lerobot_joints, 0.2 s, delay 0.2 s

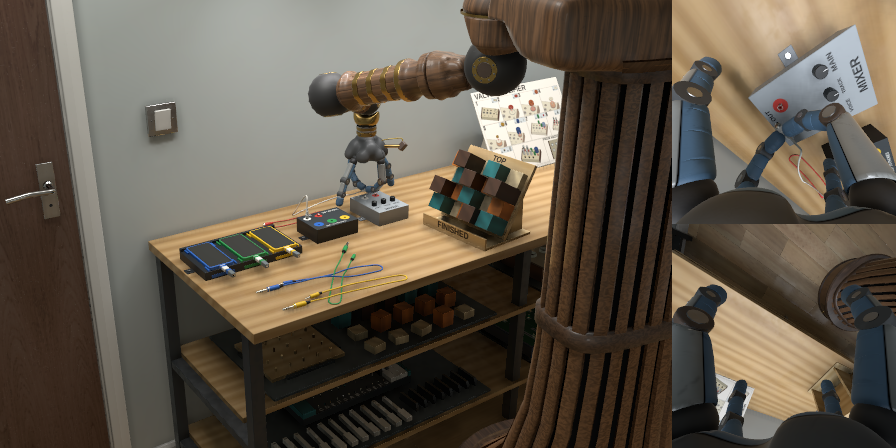R joints 101 83 -89 134 86 -96 -57, 411 -497 283, 0 0 -100, 0 100 0, 195, tips 0 -110 179, 109 0 179, 0 109 179, -109 0 179. L joints 36 75 -102 76 78 -75 66, 773 220 59, -1 0 -100, -92 -40 0, 2, tips 0 10 161, 115 0 177, 0 -12 161, -116 0 177. Torso joints 405. Base. Camera -1331 1165 938, 85 -34 -39, -38 -93 -1
{"right_j1.pos": 100.5, "right_j2.pos": 82.7, "right_j3.pos": -88.5, "right_j4.pos": 133.9, "right_j5.pos": 85.6, "right_j6.pos": -96.1, "right_j7.pos": -57.0, "right_grip.pos": 100, "right_thumb_x.pos": 0.0, "right_thumb_y.pos": -109.6, "right_thumb_z.pos": 178.9, "right_index_x.pos": 109.5, "right_index_y.pos": 0.0, "right_index_z.pos": 179.0, "right_middle_x.pos": 0.0, "right_middle_y.pos": 109.4, "right_middle_z.pos": 179.0, "right_ring_x.pos": -109.4, "right_ring_y.pos": 0.0, "right_ring_z.pos": 179.0, "left_j1.pos": 36.0, "left_j2.pos": 74.9, "left_j3.pos": -101.6, "left_j4.pos": 75.6, "left_j5.pos": 77.9, "left_j6.pos": -75.4, "left_j7.pos": 66.4, "left_grip.pos": 1, "left_thumb_x.pos": 0.0, "left_thumb_y.pos": 10.3, "left_thumb_z.pos": 161.0, "left_index_x.pos": 115.4, "left_index_y.pos": -0.4, "left_index_z.pos": 176.9, "left_middle_x.pos": -0.1, "left_middle_y.pos": -11.6, "left_middle_z.pos": 161.1, "left_ring_x.pos": -116.2, "left_ring_y.pos": -0.1, "left_ring_z.pos": 177.2, "t1.pos": 404.7, "forward.pos": 0.0, "left.pos": 0.0, "turn_left.pos": 0.0}

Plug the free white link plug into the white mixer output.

{"right_j1.pos": 100.5, "right_j2.pos": 82.6, "right_j3.pos": -88.7, "right_j4.pos": 133.9, "right_j5.pos": 85.5, "right_j6.pos": -96.0, "right_j7.pos": -57.0, "right_grip.pos": 100, "right_thumb_x.pos": 0.0, "right_thumb_y.pos": -109.6, "right_thumb_z.pos": 178.9, "right_index_x.pos": 109.4, "right_index_y.pos": 0.0, "right_index_z.pos": 179.0, "right_middle_x.pos": 0.0, "right_middle_y.pos": 109.4, "right_middle_z.pos": 179.0, "right_ring_x.pos": -109.4, "right_ring_y.pos": 0.0, "right_ring_z.pos": 179.0, "left_j1.pos": 34.9, "left_j2.pos": 73.9, "left_j3.pos": -102.3, "left_j4.pos": 73.1, "left_j5.pos": 77.6, "left_j6.pos": -73.8, "left_j7.pos": 58.2, "left_grip.pos": 0, "left_thumb_x.pos": 0.0, "left_thumb_y.pos": 3.4, "left_thumb_z.pos": 155.1, "left_index_x.pos": 115.0, "left_index_y.pos": -0.4, "left_index_z.pos": 177.0, "left_middle_x.pos": 1.7, "left_middle_y.pos": 0.1, "left_middle_z.pos": 152.7, "left_ring_x.pos": -116.1, "left_ring_y.pos": -0.1, "left_ring_z.pos": 177.3, "t1.pos": 405.9, "forward.pos": 0.0, "left.pos": 0.0, "turn_left.pos": 0.0}
